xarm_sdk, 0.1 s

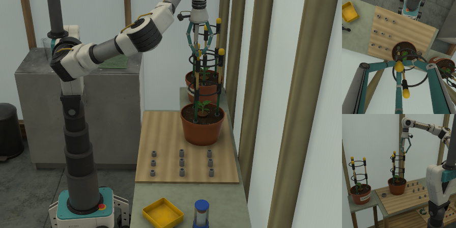R 573 -93 1291, 2 1 -100, 33 94 2, 22, tips 0 -16 199, 14 9 199, -17 9 199. Base. Camera 254 -1845 2074, 10 85 -52, 99 -11 0
arm.set_servo_cartesian([572.9, -93.2, 1291.2, 178.8, 1.0, 160.7])
arm.set_gripper_position(106)
arm.move_thumb(0.0, -15.9, 199.0)
arm.move_index(14.4, 8.6, 199.1)
arm.move_middle(-16.7, 9.3, 198.9)
base.move(0.0, 0.0, 0.0)

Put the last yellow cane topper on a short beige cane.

arm.set_servo_cartesian([572.1, -93.5, 1278.1, 178.8, 1.0, 160.7])
arm.set_gripper_position(33)
arm.move_thumb(0.0, -7.0, 196.8)
arm.move_index(1.3, 0.3, 194.1)
arm.move_middle(-3.2, 1.6, 194.0)
base.move(0.0, 0.1, 0.0)
